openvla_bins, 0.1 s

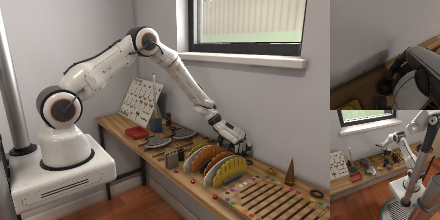R 326 217 1148, 9 92 38, 89 10 -45, 28, tips 23 32 155, 23 101 157, 9 62 106, -14 57 94, -30 55 85. Base. Camera 555, -4 -96 -29

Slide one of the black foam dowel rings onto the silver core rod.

128 128 128 128 128 128 52 128 128 128 128 128 128 128 128 128 128 128 128 128 128 128 128 128 128
